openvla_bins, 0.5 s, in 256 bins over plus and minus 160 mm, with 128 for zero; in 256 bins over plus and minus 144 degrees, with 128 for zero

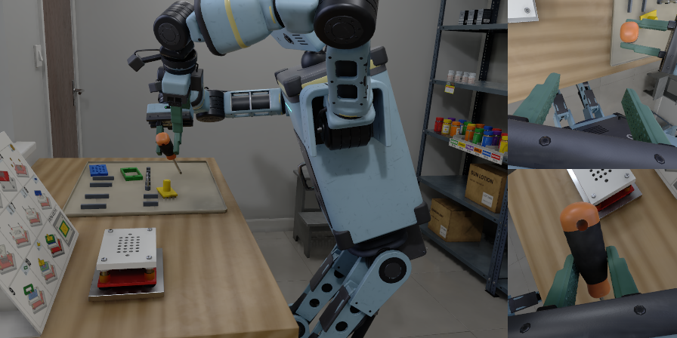R -214 -49 1174, 0 92 -38, -100 3 8, 32. L -155 -116 1011, -8 71 70, 9 -70 71, 72. Base. Camera 491, 5 -96 -26

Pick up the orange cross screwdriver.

137 129 79 125 122 130 35 116 133 131 134 109 107 155 128 128 128
